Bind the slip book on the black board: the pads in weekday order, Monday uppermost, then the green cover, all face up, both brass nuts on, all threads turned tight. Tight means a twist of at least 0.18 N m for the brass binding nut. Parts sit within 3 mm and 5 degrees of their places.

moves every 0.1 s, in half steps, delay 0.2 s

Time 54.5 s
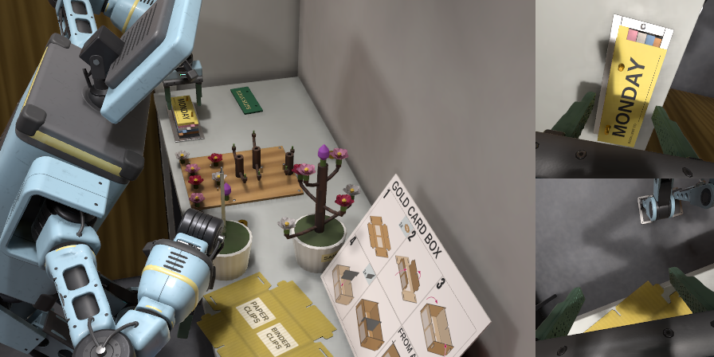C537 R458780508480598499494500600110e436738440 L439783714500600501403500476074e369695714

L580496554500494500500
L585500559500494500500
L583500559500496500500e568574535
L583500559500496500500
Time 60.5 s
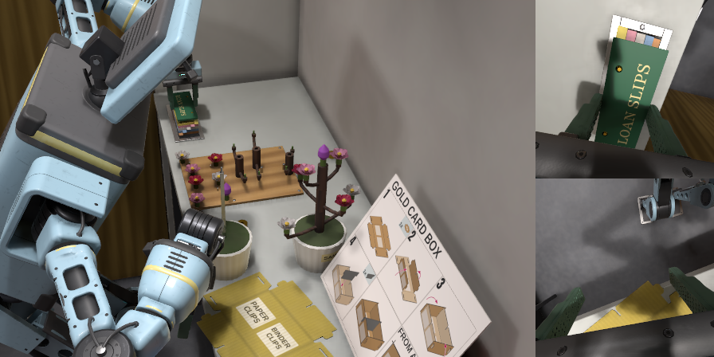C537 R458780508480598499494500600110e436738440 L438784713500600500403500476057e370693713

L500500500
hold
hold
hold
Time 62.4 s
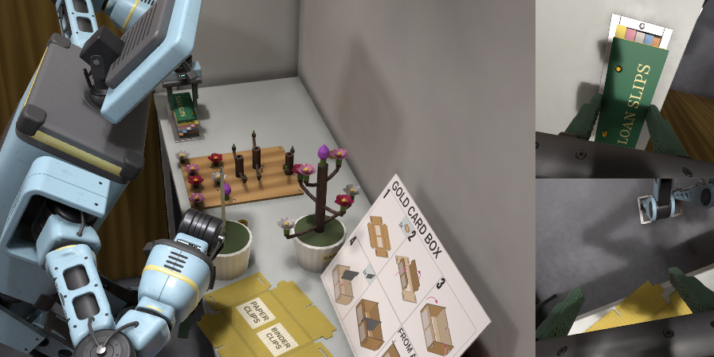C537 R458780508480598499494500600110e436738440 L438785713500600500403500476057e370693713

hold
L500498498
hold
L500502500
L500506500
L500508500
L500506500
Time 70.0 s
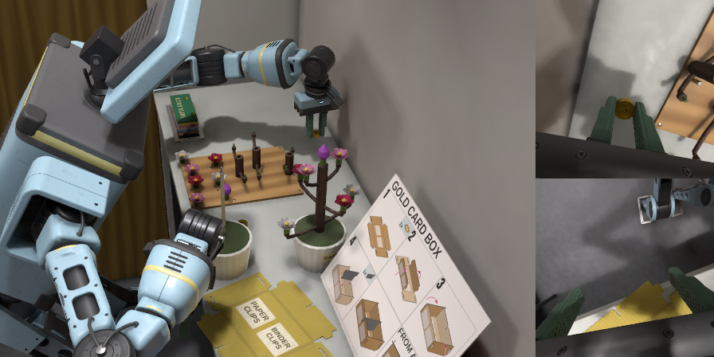C537 R458780508480598499494500600110e436738440 L530779672501600500407501464023e459741695

L411484549498474502500e417484568
L407496551498474502500
L407502553500472502500
L407502553500472500500
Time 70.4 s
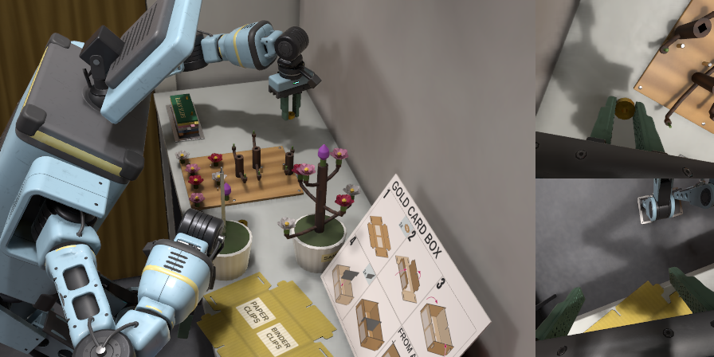C537 R458780508480598499494500600110e436738440 L512772682500600500416500446023e445737709

L407502553500474500500
L409502553500474502500
L409502553500474502500
L409500551500474500500
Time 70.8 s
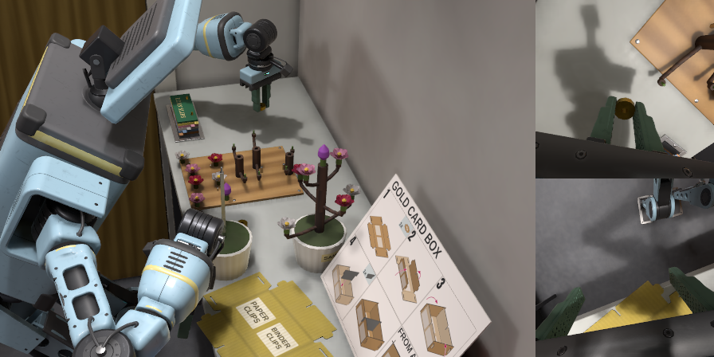C537 R458780508480598499494500600110e436738440 L492773694501600500428501431023e424735721

L409500551500472500500
L409500553500472500500
L409500553500474500500
L409500553500474502500
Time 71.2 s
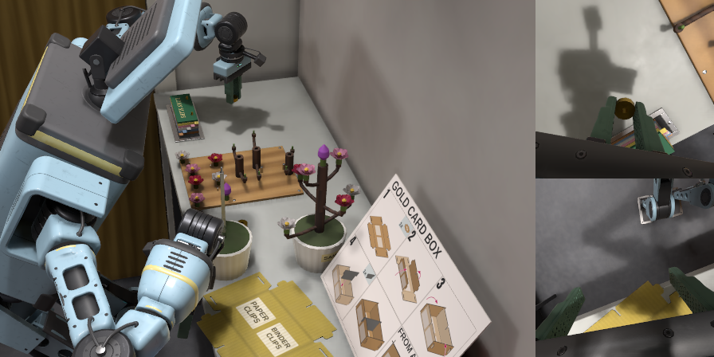C537 R458780508480598499494500600110e436738440 L473773705500600500444501417023e401727726

L409500553500474502500e400452477
L411500551500474500500e407456470
L418500546500476500500e415466469
L431500540500480500500
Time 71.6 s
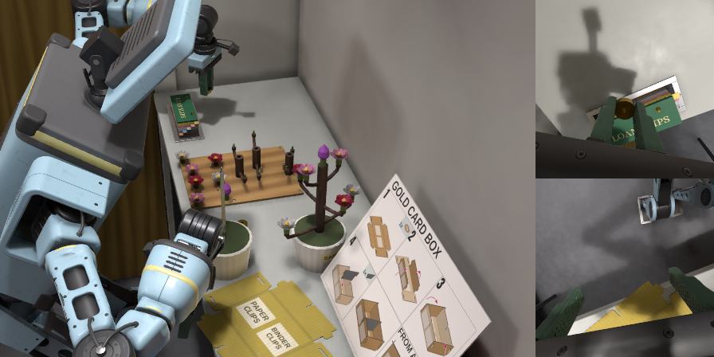C537 R458780508480598499494500600110e436738440 L453773717500600500461500408023e379715723

L452500528500486500500
L472500517500492500500
hold
hold
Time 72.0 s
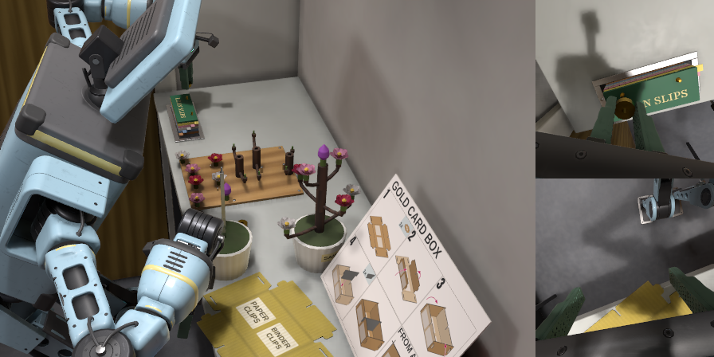C537 R458780508480598499494500600110e436738440 L440773724500600500473500404023e364709717

hold
hold
L500510500
L502522500
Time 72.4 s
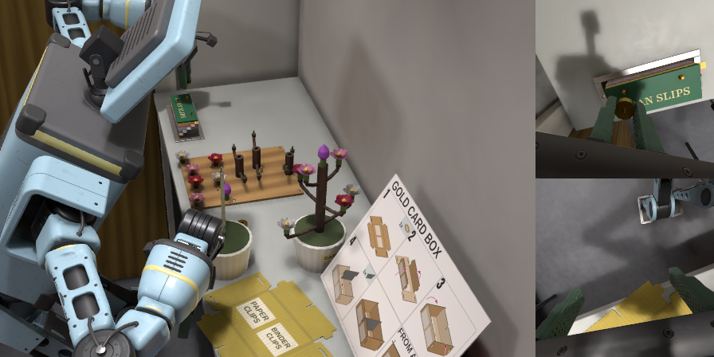C537 R458780508480598499494500600110e436738440 L440773725500600500474500404023e363709716

L504534500
L504538500
L502530502
L500520502
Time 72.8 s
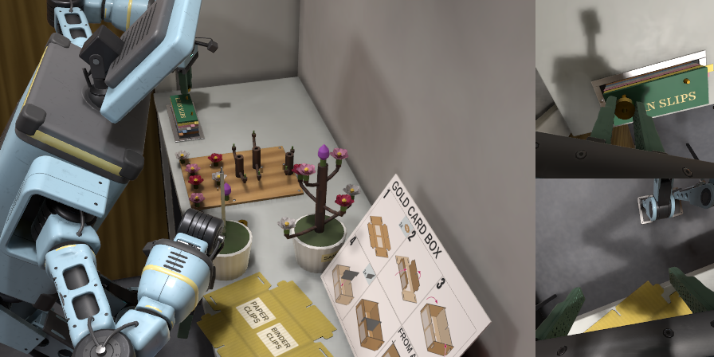C537 R458780508480598499494500600110e436738440 L440780725500600500474500404023e364709717

L498512500
L500510498
hold
L500502500
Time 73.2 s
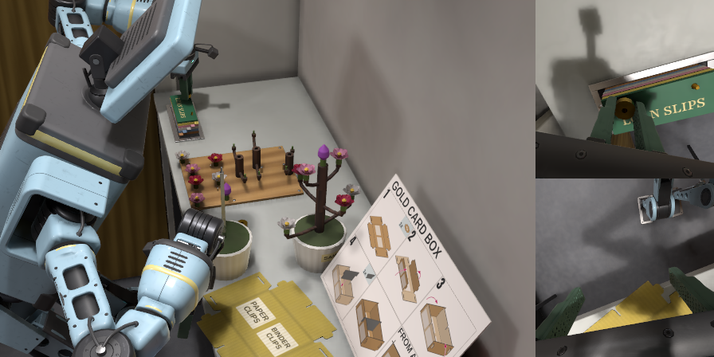C537 R458780508480598499494500600110e436738440 L440783725500600500474500404023e365709717

hold
hold
L500502500500546500500
L500502500500592500500e500506500
L500502500502612500500
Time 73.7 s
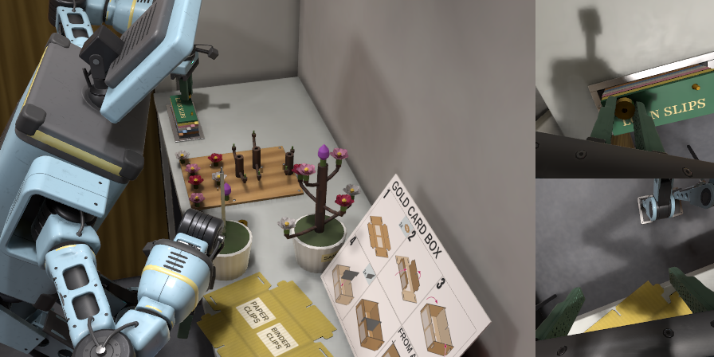C537 R458780508480598499494500600110e436738440 L440783725500600500470500404023e365709717

L500502500502614500500e498512502
L500502500502614500500
L500502500502612500500
L500502500502612500500e500504500
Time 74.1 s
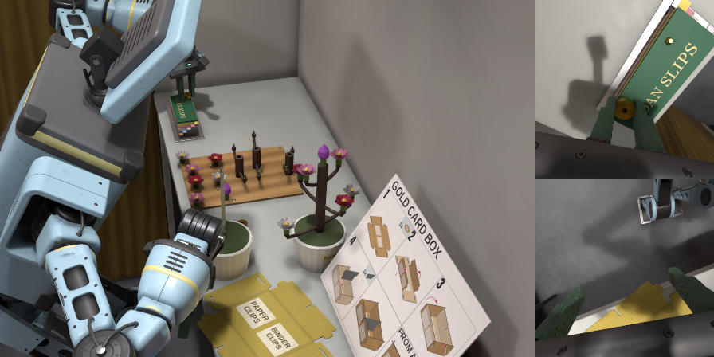C537 R458780508480598499494500600110e436738440 L440783725500600500410500456023e365711718

L500502500502612500500
L500502500502612500500
L500502500502612500500e498504500
L500502500502614500500
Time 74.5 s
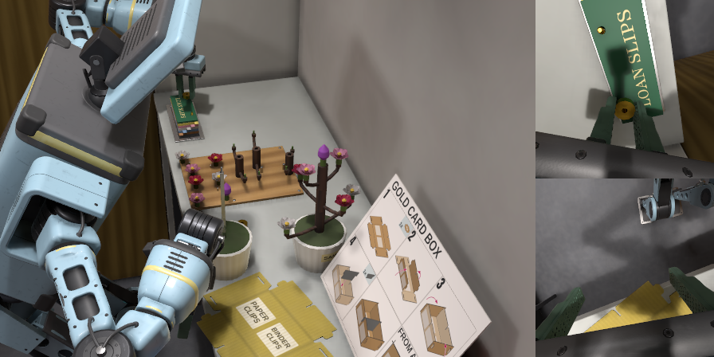C537 R458780508480598499494500600110e436738440 L440783725500600499407500536023e365711718

L500502500502614500500e496508501
L500502500502612500500
L500502500502612498500
L498502500502612498500e496504498
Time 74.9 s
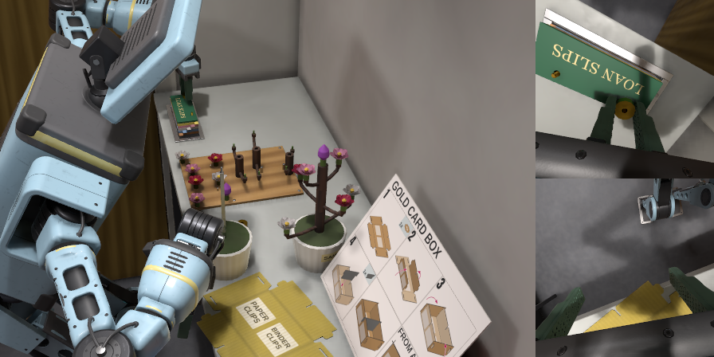C537 R458780508480598499494500600110e436738440 L440783725500600500464500593023e364712718

L498502500502612500500
L500502502502612500500
L500502502502612500500e498502500
L500502502502612498500
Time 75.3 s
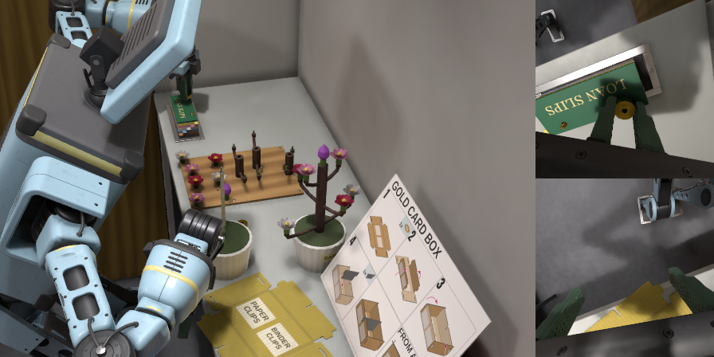C537 R458780508480598499494500600110e436738440 L440783725500600500544500590023e364713718

L500502500500614498500e496508500
L500502500500614500500
L502502500500612500500
L502502500500612498500e498504500
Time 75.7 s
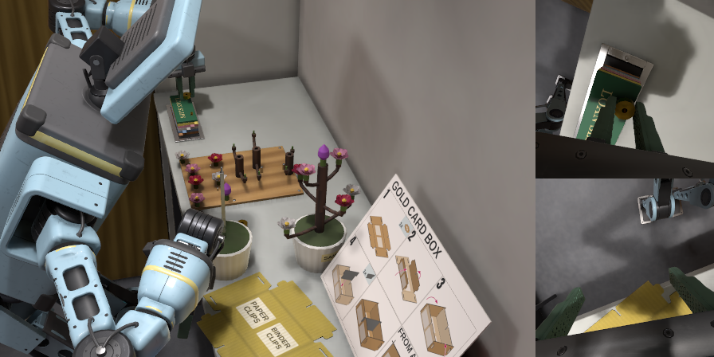C537 R458780508480598499494500600110e436738440 L440783725500600500596501527023e364714718

L500502502500612498500
L500502502500612498500
L502502500500612498500e498506500
L502502500500612500500
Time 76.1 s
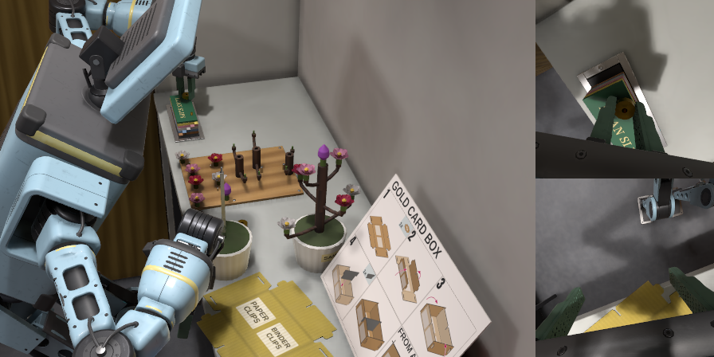C537 R458780508480598499494500600110e436738440 L440783725499600500585500448023e364714718

L502502500500606500500
L500502500500566498500
L500502500500524498500
L500502500500504500500
